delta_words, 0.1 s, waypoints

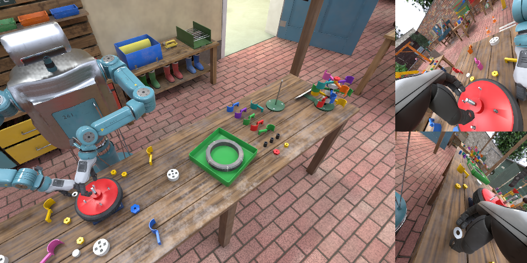R -633 928 498, 0 100 0, 98 0 19, 34, tips 15 23 124, 24 72 125, 7 73 125. L -475 779 454, -1 100 1, 12 -1 99, 46, tips 15 -16 124, 24 -77 125, 6 -78 125. Base. Camera 946, -3 72 69, 100 4 0

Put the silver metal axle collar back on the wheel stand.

R down 1 near 1 tipaway 0 close 10t500505500i500494500m500494500 L right 48 away 39 tipaway 0 open 1t500500500i500499500m500500500 B500500500
